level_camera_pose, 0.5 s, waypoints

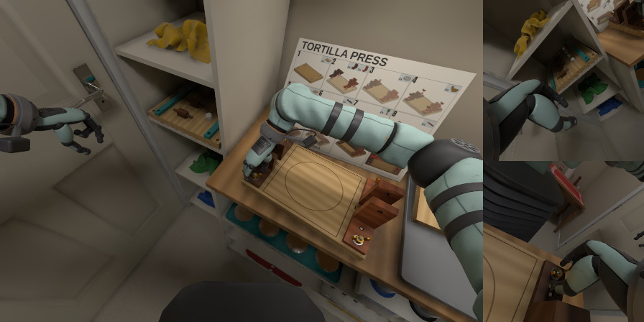R 38 437 287, 0 100 0, -82 0 -58, 21, tips 13 16 104, 13 62 105, 5 37 61. L -331 318 287, 0 100 0, -37 0 -93, 12, tips 12 -22 104, 13 -57 106, 6 -36 62. Base. Camera 495, 0 80 60, 100 0 0
R510609322500600500418500442021t500500500i500500500m500500500 L417579322500600500463500407012t500500500i500500500m500500500 B500500500

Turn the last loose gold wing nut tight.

R510609322500600500418500443017t500504500i500497500 L418579322500600500463500407012t500501500i500499500
